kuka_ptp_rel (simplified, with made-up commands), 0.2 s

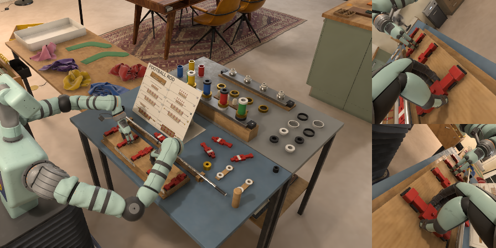R joints 49 54 -12 86 137 -122 -22, 516 -287 39, 2 0 -100, -5 100 -1, 27, tips 13 17 104, 18 58 105, 4 57 105. L joints 79 30 -52 85 110 -83 -3, 513 -50 40, 2 1 -100, 1 100 1, 27, tips 13 -18 105, 19 -58 105, 3 -58 105. Torso joints 192. Base. Camera -57 -1079 1089, 53 56 -64, 73 -69 0

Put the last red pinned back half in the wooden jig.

R: PTP_REL {A1 -0.01, A2 0.01, A3 -0.01, A4 0.09, A5 0.00, A6 0.04, A7 0.06}
R: GRIP(12.4)
R: SET_thumb({thumb_x 0.3, thumb_y -5.2, thumb_z 1.5})
R: SET_index({index_x -0.1, index_y 3.0, index_z 0.5})
R: SET_middle({middle_x -0.3, middle_y 2.0, middle_z 0.6})
L: GRIP(12.9)
L: SET_thumb({thumb_x -0.8, thumb_y 5.8, thumb_z 1.3})
L: SET_index({index_x 0.4, index_y -4.4, index_z 1.5})
L: SET_middle({middle_x -0.1, middle_y -2.9, middle_z 1.2})
